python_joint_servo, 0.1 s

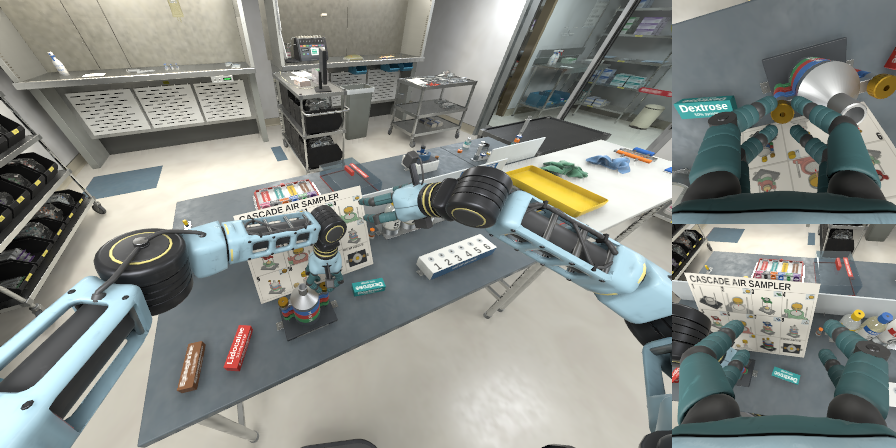R joints 55 62 -46 128 54 -63 126, 543 -160 381, 74 35 -57, 42 -91 0, 83, tips 19 -50 131, 19 49 131, -19 49 131, -19 -49 131. L joints 83 4 -103 67 88 -79 -23, 498 -10 142, -1 7 -100, -6 100 7, 13, tips 18 15 131, 19 -15 131, -19 -15 131, -19 15 131. Torso joints 841. Base. Camera 138 -10 697, 73 -7 -68, -10 -100 0
right.servo_j([0.964, 1.075, -0.807, 2.231, 0.935, -1.102, 2.206])
right.gripper.move(0.083)
right.move_thumb(0.019, -0.050, 0.131)
right.move_index(0.019, 0.049, 0.131)
right.move_middle(-0.019, 0.049, 0.131)
right.move_ring(-0.019, -0.049, 0.131)
left.servo_j([1.456, 0.068, -1.794, 1.167, 1.534, -1.381, -0.393])
left.gripper.move(0.013)
left.move_thumb(0.018, 0.015, 0.131)
left.move_index(0.019, -0.015, 0.131)
left.move_middle(-0.019, -0.015, 0.131)
left.move_ring(-0.019, 0.015, 0.131)
torso.move(0.841)
base.move(0.000, 0.000, 0.000)

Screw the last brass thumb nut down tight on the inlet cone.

right.servo_j([0.963, 1.075, -0.807, 2.231, 0.934, -1.100, 2.207])
right.gripper.move(0.082)
right.move_thumb(0.019, -0.049, 0.131)
left.servo_j([1.455, 0.071, -1.796, 1.170, 1.538, -1.375, 0.288])
left.gripper.move(0.014)
